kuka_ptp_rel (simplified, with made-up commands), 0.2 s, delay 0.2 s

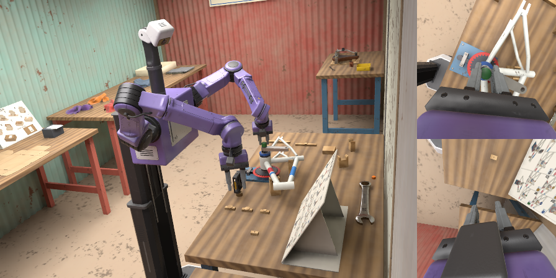R joints 152 39 19 111 -31 -71 -64, 471 -280 282, 0 0 -100, 90 43 0, 39. L joints 124 59 41 123 -59 -109 17, 394 337 191, -11 41 -90, 96 27 0, 25. Torso joints 828. Base. Camera 932 -1422 933, -40 84 -35, 91 38 -13

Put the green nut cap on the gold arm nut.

L: PTP_REL {A1 0.02, A2 0.10, A3 0.06, A4 -0.09, A5 0.18, A6 0.01, A7 -0.25}
L: GRIP(39.9)
